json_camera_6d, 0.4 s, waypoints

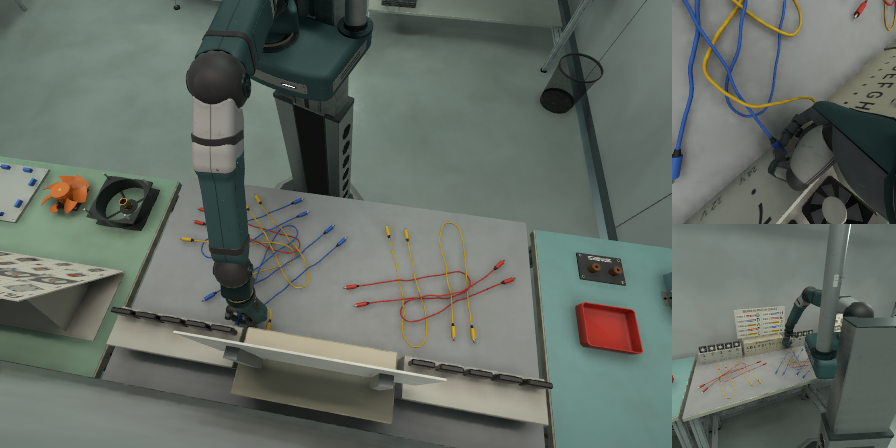R -251 255 885, -62 59 52, 79 43 44, 2, tips 19 33 107, 21 54 110, 7 45 63. Base. Camera 943, -1 -44 -90
{"arm": {"position": [-0.251, 0.255, 0.885], "rotation": [-0.038, -0.682, 0.730, 0.786, 0.430, 0.443], "gripper": 0.002, "thumb": [0.019, 0.033, 0.107], "index": [0.021, 0.054, 0.110], "middle": [0.007, 0.045, 0.063]}, "base": [0.000, 0.000, 0.000]}

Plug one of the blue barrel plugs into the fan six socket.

{"arm": {"position": [-0.252, 0.259, 0.881], "rotation": [-0.039, -0.679, 0.733, 0.786, 0.432, 0.443], "gripper": 0.000, "thumb": [0.019, 0.048, 0.098], "index": [0.022, 0.037, 0.097], "middle": [0.007, 0.045, 0.063]}, "base": [0.000, 0.000, 0.000]}
